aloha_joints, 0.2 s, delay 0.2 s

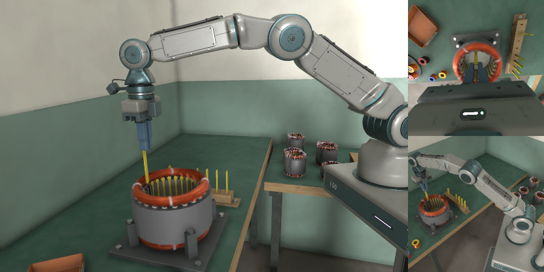R joints -1 49 -12 53 9 79 17, 719 -50 255, 1 1 -100, -44 -90 -1, 9. Torso joints 491. Base. Camera 650 639 459, -12 -96 -27, -99 13 -4
[-0.012, 0.847, -0.202, 0.918, 0.160, 1.384, 0.302, 0.08, 0.491, 0.000, 0.000, 0.000]

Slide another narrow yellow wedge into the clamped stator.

[-0.016, 0.855, -0.201, 0.970, 0.159, 1.323, 0.299, 0.00, 0.491, 0.000, 0.000, 0.000]
